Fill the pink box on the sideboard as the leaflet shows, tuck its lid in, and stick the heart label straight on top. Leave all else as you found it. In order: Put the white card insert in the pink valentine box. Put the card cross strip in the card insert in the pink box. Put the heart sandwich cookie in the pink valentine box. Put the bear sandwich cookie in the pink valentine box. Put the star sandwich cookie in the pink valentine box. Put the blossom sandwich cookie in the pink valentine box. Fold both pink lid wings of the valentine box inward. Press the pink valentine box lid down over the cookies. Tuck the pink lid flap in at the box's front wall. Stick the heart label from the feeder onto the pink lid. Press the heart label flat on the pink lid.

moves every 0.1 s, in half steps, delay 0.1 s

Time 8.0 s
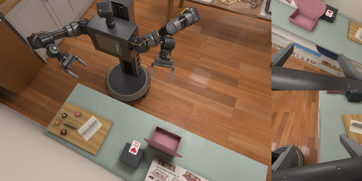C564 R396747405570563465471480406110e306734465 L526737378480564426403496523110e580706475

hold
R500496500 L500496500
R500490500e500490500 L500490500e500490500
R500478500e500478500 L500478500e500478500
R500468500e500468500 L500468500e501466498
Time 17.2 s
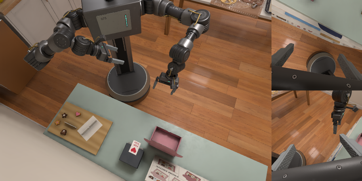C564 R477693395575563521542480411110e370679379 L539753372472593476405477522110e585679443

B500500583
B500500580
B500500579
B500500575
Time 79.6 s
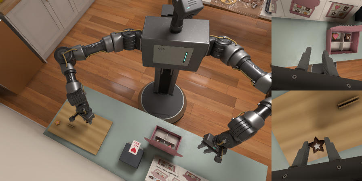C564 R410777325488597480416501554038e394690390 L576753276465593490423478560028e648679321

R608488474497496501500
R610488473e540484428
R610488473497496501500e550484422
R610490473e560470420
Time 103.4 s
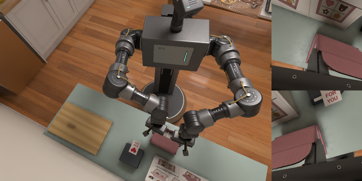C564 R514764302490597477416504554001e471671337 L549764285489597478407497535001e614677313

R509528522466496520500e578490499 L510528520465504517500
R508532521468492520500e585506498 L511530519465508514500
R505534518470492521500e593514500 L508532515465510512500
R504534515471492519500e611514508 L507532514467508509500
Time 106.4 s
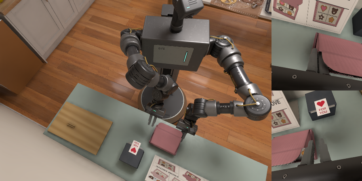C564 R509762312475576439409504542013e495659342 L552773291469573439410499544001e626691312

R500490458504468478536 L500518504485500508500
R504496458502468477500 L500516504485500508500
R511502459501468478540 L503514504488500507500
R519510460501468478540 L504512502491500505500
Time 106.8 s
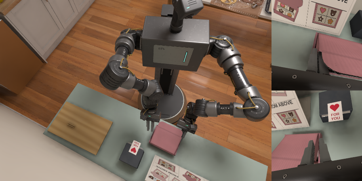C564 R508759303502579439404518520013e459662343 L553776293464562430410499544001e632702313

R524516463500466478540 L504508502495500502500
R527516466498466477540
R525518465498468477540
R527518466499468475540e436564514
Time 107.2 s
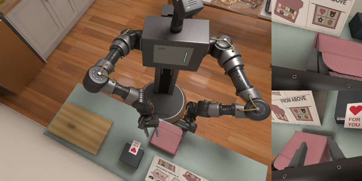C564 R513762295527577442405532498064e440675345 L553777293463558428410499544001e634706314

R529518467499466475500e447562513
R530518470496466476500
R529520472496468476500
R528524473494470475500
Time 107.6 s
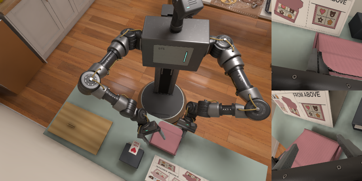C564 R518766288551570449414546477097e432687347 L553777293463559428410499544001e634705314

R527526480494470475500
R525530490494470475500
R522532501494476480500
R518536513497486488500 L501504498
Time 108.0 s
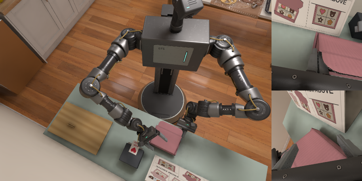C564 R523771285571558460430558459097e430701347 L553777293463559428410499544001e634705314

R516536518498494495500
R513536519
R508528515 L501504498502500501512
hold
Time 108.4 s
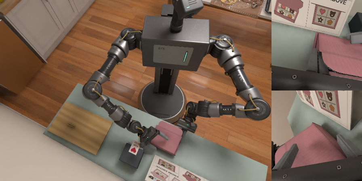C564 R526778288575554462434560455097e431707347 L553777293463558428410499544001e635706314

R501504503
L501500498
L506494510
L516484527
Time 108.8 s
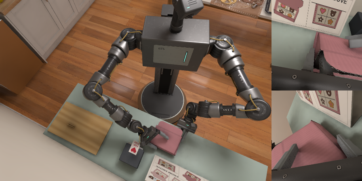C564 R526779288575554462434560455097e431707347 L553778293463559428410498544013e635706314

L522478537
L520478534e437452483
L522486515e478476494
Re505494498 L530492492e575528524
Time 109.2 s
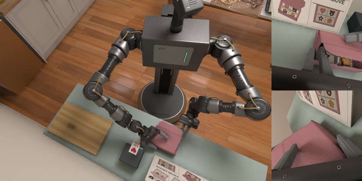C564 R526779289575554462434560455097e431707347 L557774299463559428411498545013e630701313

L542492476501498498500e625554544
L537476464e590520534
R504500500 L510460460500500500505e525472508
L478446463508502497500e467416482
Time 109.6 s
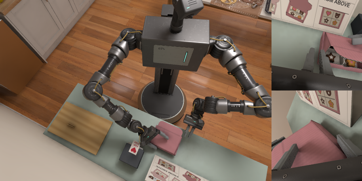C564 R527779289575554462434560455097e431707347 L564770294464559428410498544013e646703318

L460444472518502491521e428388475
L457452497525500485500
L459462527530498483518
L459468545533498482500
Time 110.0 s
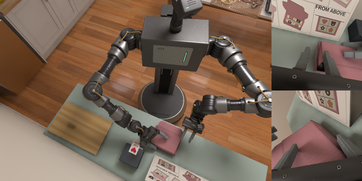C564 R525779288575554462434560455097e431707347 L556760291467570437411498545041e630682314

L456474550534500480508
L452484555534500480500
L449494556533500482500
L450502558535500483500
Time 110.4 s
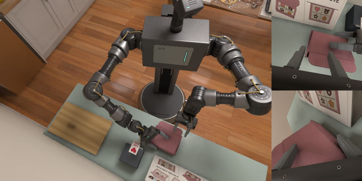C564 R526779289575554462434560455097e431707347 L547756302478586455410500544056e613671315

L455508558535502483500e427474510
L464514547527502486500e437472512
L476514533518502491500e456484508
L487510518512500494500
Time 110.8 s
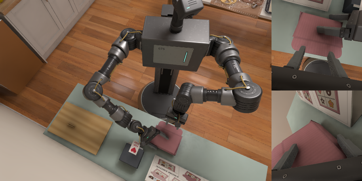C564 R526779289575554462434560455097e431707347 L539758312487596474411500545056e600666316

hold
hold
hold
L501502503
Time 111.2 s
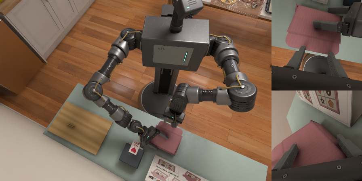C564 R526779288575554462434560455097e431707347 L538759313489597477411500545056e599666316

R501500503499498502500 L503520508
R500502504498496504500 L507540514
R502506505497494512500 L508554517
R504510506495490520500 L508554517
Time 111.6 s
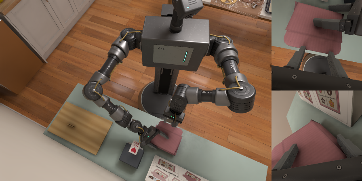C564 R526779289575555463433559454097e432705347 L539764316489597477411500545056e598671315

R506510507495486524497 L508556515
R506512507495486529500 L509556513
R506512507499486530500 L506554510
R504512506502486534500 L505554509
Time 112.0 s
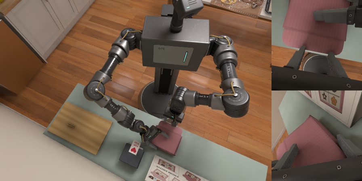C564 R526781290566567466428544446095e439698343 L540775319489597477411500545056e597680313

R504512506505486536500e555456477 L505554509
R503510504507488537497 L503554508e491540496
R501510503510490536500 L503554504e488542497
R500506500511492534500 L500552500e493542497
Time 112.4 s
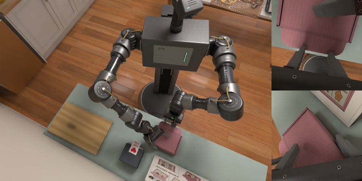C564 R527784291553581474425530441091e448691339 L541785320489597477411500545056e595687312

R500506500508496526500e553480487 L499544497e496536498
R500508500 L498530495
R500500500498502490500
R498496499492506474503 L495496496
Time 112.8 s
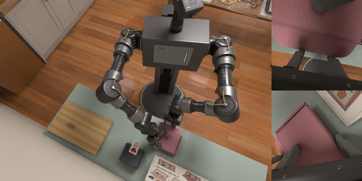C564 R527784291540590480423520439092e456687336 L541794320489597477411500545056e594694312

R497492501490510464500 L495484496
R497488501489512462503 L495474496499498502500
R498488499493514459500 L496470494502498505500
R501488498496514461500 L496470489505498509500
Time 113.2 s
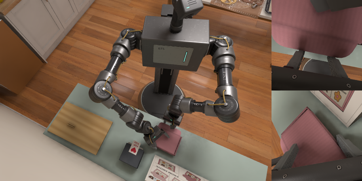C564 R526783291555578472425532442096e444694340 L540791319488597477411500545056e595692312

R501488498502514463500 L495474487512498512500
R501488498505514467500 L493478486519498516500
R501490498506512474500 L493482481528498515500
R503494499504508482500 L492484481534498512500
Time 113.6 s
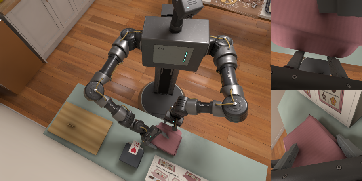C564 R526781290570563465430549449096e433704346 L539786317481597485411489544056e604690311

R502496501 L492488481535494506500
L491492482529490500500
R501506507501498503500 L490494484518484500500
R503512508500496509500 L491494487507482499500
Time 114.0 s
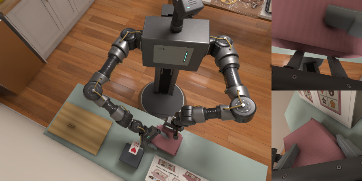C564 R526779289573557463432556452096e431707347 L538784314478597507410477536056e609693310

R504512506498492514500 L495494491502486501500
R504512506497490521500 L500496496499496502500
R504510506497490521500 L503498499499502502500
R502510505497490521500 L502498501500508500500
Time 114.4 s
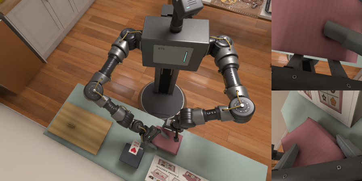C564 R526781290569563465430548448095e434703345 L537784313477597507408476530056e610693310

R500508504500492520500 L503498504500516500500
R501506503501492521500 L503500504500522500500
R503508504502492523500 L505500504496522503500
R504508502503490526497 L506498507491518505500
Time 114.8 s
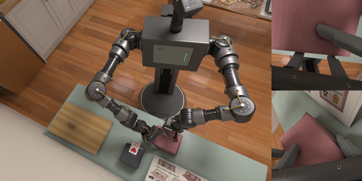C564 R526782291563571469427540444095e438699343 L537784313478597510411476538056e609692311

R504510502506490529500 L507486512483504508500e519482502
R502508501507490532496 L508472517478490509500
R501508503508492535500 L508458517473486510500
R501508503511494534500e580458480 L507456514474490508500
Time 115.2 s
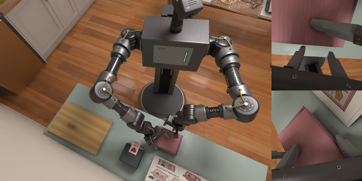C564 R527784291548585477425526440091e452690337 L539780316473596498413477544056e614687311

R502506501510496525500 L503462508480496506500
R499504497506498516500 L500476504490498502500
L500488500
R498502499 L498496499500500500500
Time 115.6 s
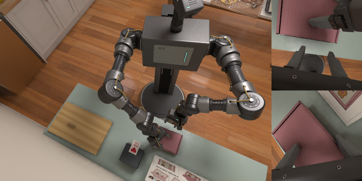C564 R527785291534592483423518439091e462686335 L540773317470594486412479543056e614683312

hold
hold
hold
R499470497
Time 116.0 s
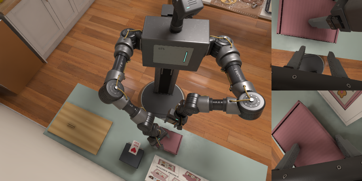C564 R527785291534592483423517439091e462686335 L539773317470594486413479544056e614683312

R496438494500502500497
R488416497505512498500
R481414507509524495474
R469420514512532494500 L499500502
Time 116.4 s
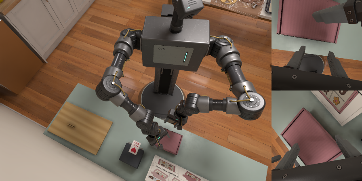C564 R525773291534592483420519444083e460679337 L540773317470594486413479544056e614683312

R458426518513536495465
R454432522514538493500e450452532
R451434523514538493465 L496500498498502499500
R449434524514538493500 L481500493487516498500
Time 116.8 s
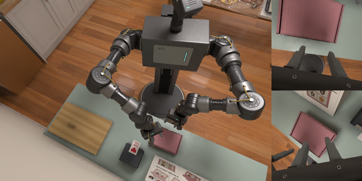C564 R517758295534592482409527468034e450669342 L539773317470594486413479544056e614683312

R448436526514536493473 L462500487474532494492
R446436525514538493500 L445500481464544492500
R444438524514538493500 L435500478459550489484
R446438525514536493500 L435498478458550487500
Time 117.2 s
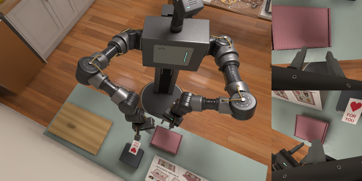C564 R506744300533592482406533497000e439662351 L531773314469592475425493566041e606682312

R449436524514536493500 L437498479459548485493
R451436523512538493500 L440498478459546483500e419488517
R451438523512536493500e463468549 L441498479459544483493
R453444520512530494500 L441498481458544480500
